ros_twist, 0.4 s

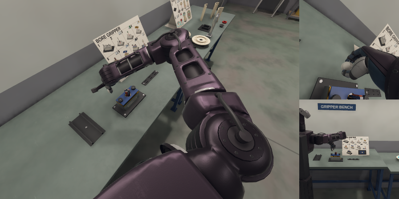R 560 -105 124, 0 0 -100, 100 -4 0, 22, tips 13 21 104, 20 56 105, 5 55 105, -8 35 47, -18 35 43. Base. Camera 109 -45 614, 45 -33 -83, -60 -80 0

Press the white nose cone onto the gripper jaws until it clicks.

twist: {linear: {x: -0.112, y: -0.139, z: 0.095}, angular: {x: 0.00, y: 0.00, z: 0.17}}
gripper: {position: 0.007}
thumb: {thumb_x: 0.000, thumb_y: 0.000, thumb_z: 0.000}
index: {index_x: 0.000, index_y: 0.000, index_z: 0.000}
middle: {middle_x: 0.000, middle_y: 0.000, middle_z: 0.000}
ring: {ring_x: 0.000, ring_y: 0.000, ring_z: 0.000}
little: {little_x: 0.000, little_y: 0.000, little_z: 0.000}
cmd_vel: {linear: {x: 0.000, y: 0.000}, angular: {z: 0.000}}
